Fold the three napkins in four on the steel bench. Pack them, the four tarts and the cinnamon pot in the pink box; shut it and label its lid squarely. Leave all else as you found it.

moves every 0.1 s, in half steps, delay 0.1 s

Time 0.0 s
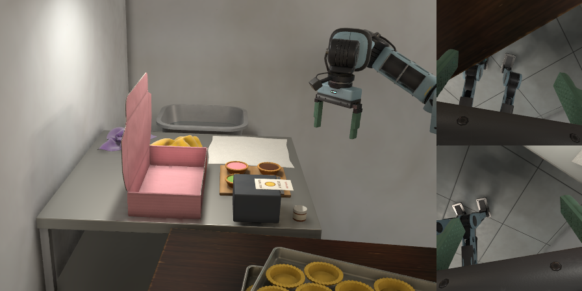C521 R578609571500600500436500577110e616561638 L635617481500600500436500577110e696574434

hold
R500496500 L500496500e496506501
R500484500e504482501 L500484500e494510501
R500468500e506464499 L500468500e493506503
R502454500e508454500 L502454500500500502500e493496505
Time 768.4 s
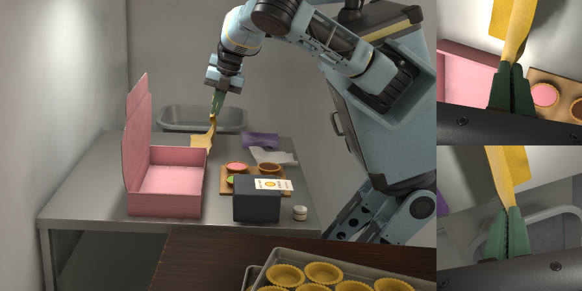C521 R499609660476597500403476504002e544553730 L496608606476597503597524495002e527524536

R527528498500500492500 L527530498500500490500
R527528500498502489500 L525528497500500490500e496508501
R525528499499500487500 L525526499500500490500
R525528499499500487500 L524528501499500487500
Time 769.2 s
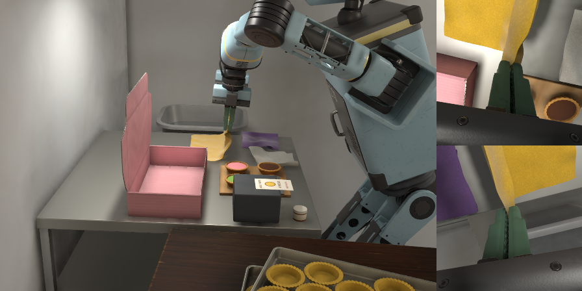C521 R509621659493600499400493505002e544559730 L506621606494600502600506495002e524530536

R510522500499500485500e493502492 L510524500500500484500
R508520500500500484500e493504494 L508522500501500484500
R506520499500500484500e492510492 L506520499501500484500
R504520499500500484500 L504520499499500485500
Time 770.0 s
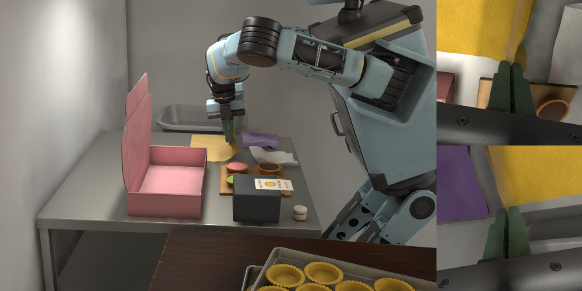C521 R510630660516599498401516505002e540563727 L508630606517599501598483496002e519543537

R475514501499500487500 L477514501500500490500
R475514501500500492500 L475514501499500494500e495516515
R475514503 L473512500
R473512500 L473512502
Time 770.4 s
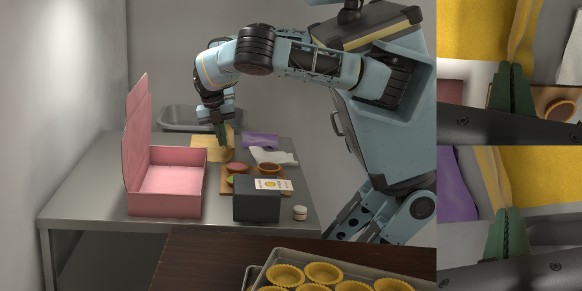C521 R505633660524597497403524505002e537566723 L503633606524597501597476496002e517548539

R469510499 L471510502500500500500
R469510501 L469512499
R473510502e491498486 L471510500
R475510501 L475510503
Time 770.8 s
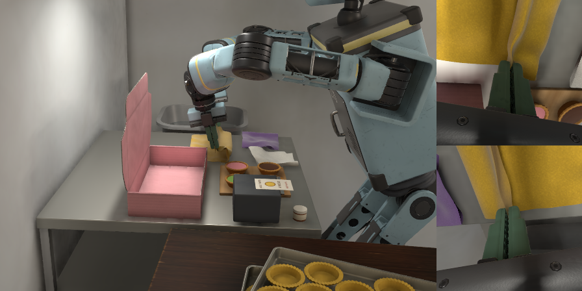C521 R499635660524597497403524505002e535568720 L496635606524597500597476496002e516552542

R477510501501500504500 L477510501501500504500
R479512502500500508500 L477512501500500508500
R477508501499500512500 L477508501499500512500
R477506501501500515500 L479508502501500515500
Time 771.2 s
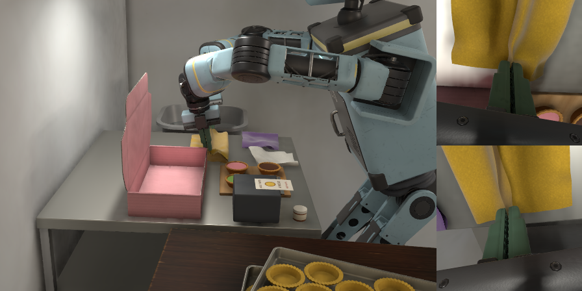C521 R494638660520598498402520505002e533568718 L491637607520598501598480496002e516554543

R484506500501500515500 L484506500501500515500
R488506499499500512500 L488504499501500513500
hold
L498502500
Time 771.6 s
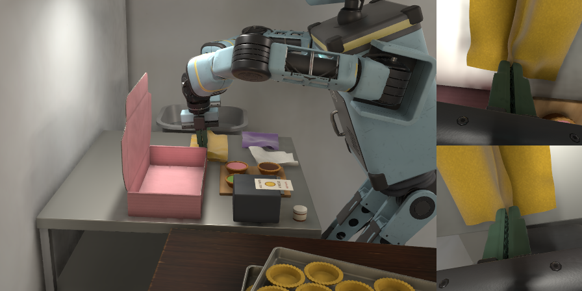C521 R490639660511599498401511505002e534568719 L488638607511599502599489495002e516553543

hold
L500500500
R500500500502500502500 L500500500500500502500e501490504
R498502502502500511500 L496502501500500510500
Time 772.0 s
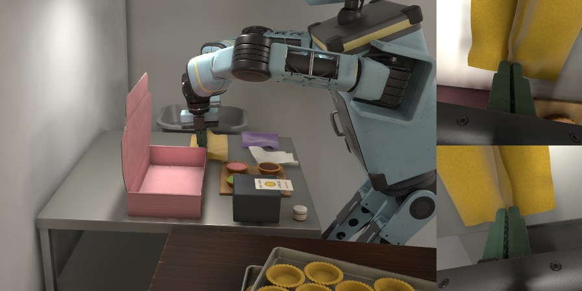C521 R490639660510599498401510505002e534568719 L488639607510599501599490495002e516552543

R496504501502500521500 L492504500500500520500
R493506503502500529500 L488506499500500529500
R493510503501500531500e514494519 L488508499499500531500
R494510501503500525500 L490510500500500527500
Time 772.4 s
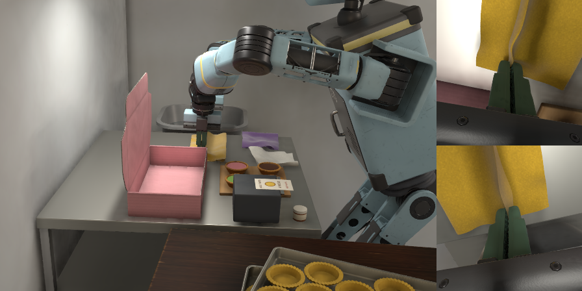C521 R489640661494600499400494505002e536568722 L486640607494600502600506495002e517549543

R496510501502500519500 L492510500500500518500e502494502
R498510500 L496512499500500510500e498508500
R498512500 L498514500e497516497
R500514500500500500500 L500514500e497516497
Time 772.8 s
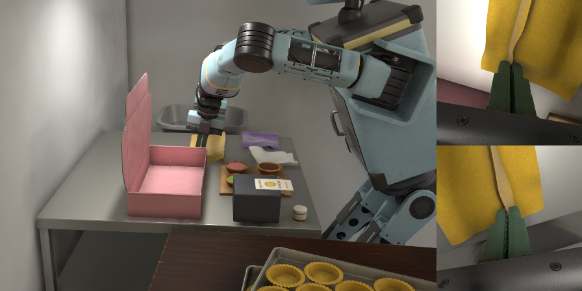C521 R489642661483599500402483505002e538567724 L485642607483598502598517495002e517547543

R500510500 L498508500e497514497
R502510500499500496500 L502510498499500494500e498512502
R502506500500500490500 L502508498501500488500e498512502
R500504498500500484500 L500504500500500484500e498516502
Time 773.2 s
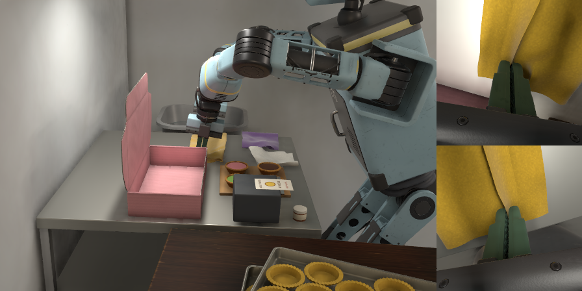C521 R489644661486599500401486505002e537569723 L485644607487599502599513495002e517551543

R502508498498500479500 L502508500498500479500
R500506500498500481500 L500502502500500482500
R500504500499500485510 L500504500501500486510
R498504502500500492507 L498502500499500494507
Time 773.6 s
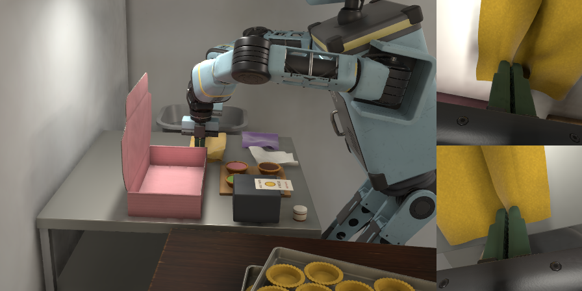C521 R489645661498600499400498505002e535569720 L485645607499600501600501495002e516555544

R494504501500500498509 L494502501498500498512
R494504501 L492502500
R492504500500500500506 L492502500500500500506
R491504502 L492502500
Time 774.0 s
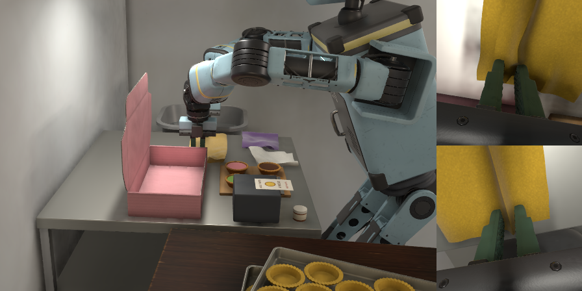C521 R488645661500600499400500505020e534570719 L484645607501600501600499495019e516557544

R491504502502500500505 L490502500500500500505
R491504502 L490502500
R490504500500500500506 L492502500500500500506
R490504500 L492502500
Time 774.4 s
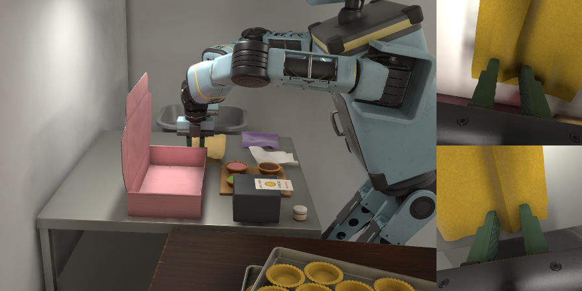C521 R486645661501600499400501505030e533570718 L482645607501600501600499495030e516557545

R491504502500500500506 L490502500500500500506
R493504503 L492502500
R494504501500500500506 L494502501500500500506
L494502499
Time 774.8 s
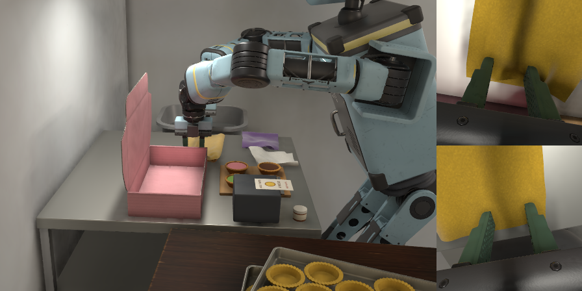C521 R484645661501600499400501505042e533570717 L480645607501600501600499495042e516558545

R498504502 L496500499
R498500502 L498498500
R498496502 L498494500
R500490500 L498488500
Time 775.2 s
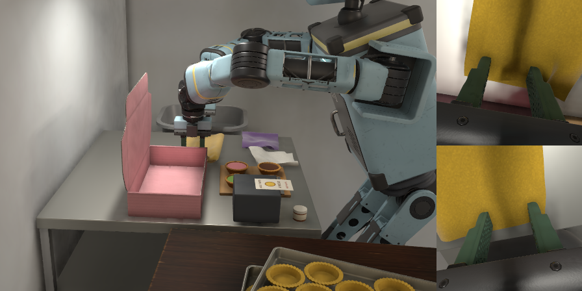C521 R484645661501600499400501505042e533570717 L480645607501600501600499495042e516558545

R500484500 L500482500
R502478498 L502478500
R504476499 L504476501
R506474499 L506476499
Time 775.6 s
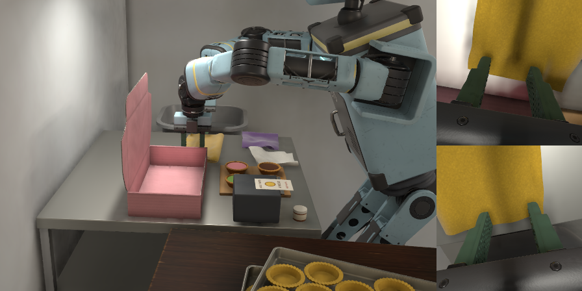C521 R484641661501600499400501504042e533569718 L480641607501600501600499495042e516556545

R506474501500502500503 L508474500500500500503e502476498
R508476500 L506476499
R508482500 L506482499
hold
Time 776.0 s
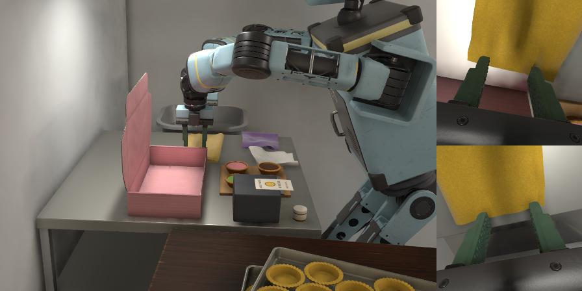C521 R486636661500600499400501505045e534567719 L482636607501600501600499495045e516552544

R500498500 L502498500
hold
hold
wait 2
R500500500500496500500 L492506500500502500495
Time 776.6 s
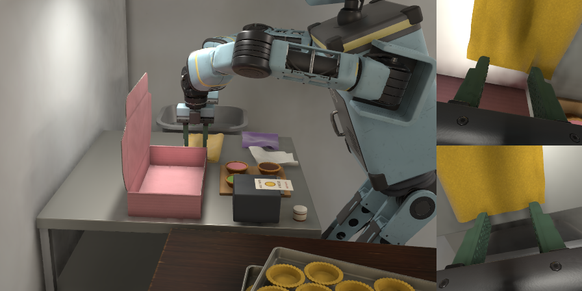C521 R486635661501600499400501505045e534566719 L482635607501600501600499495045e517551543

R498500500500494500500 L482510500500502500492
R498500500500492500500 L476514499500502500500
R498498498498492500500 L476516499500504500496
R498498498498490500500e500492500 L475518501
